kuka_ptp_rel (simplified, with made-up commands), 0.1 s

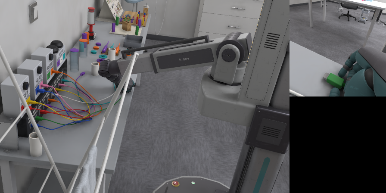R joints 7 66 168 -40 -92 169, 577 -222 -2, 18 -46 -87, -93 -38 1, 9, tips 18 27 104, 18 67 105, 7 36 87, -9 31 79, -18 32 70. Torso joints 702. Base. Camera 52 1366 874, 22 -85 -48, -95 -30 10

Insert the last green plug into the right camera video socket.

PTP_REL {A1 0.02, A2 0.10, A3 -0.2, A4 -0.01, A5 -0.06, A6 -0.07}
GRIP(2.5)
SET_thumb({thumb_x 0.0, thumb_y 1.0, thumb_z 0.0})
SET_index({index_x 0.0, index_y -2.0, index_z 0.0})
